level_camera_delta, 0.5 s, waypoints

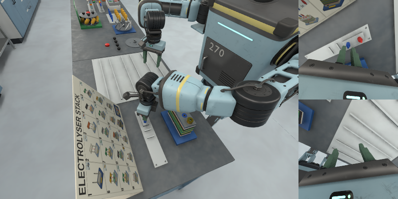R 37 436 626, 0 100 -1, -91 0 42, 65. L 16 554 362, 0 100 0, 33 0 94, 16. Base. Camera 619, 4 76 64, 100 -6 0

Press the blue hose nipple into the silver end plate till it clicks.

R500500500 L499519500501500500484 B500500500
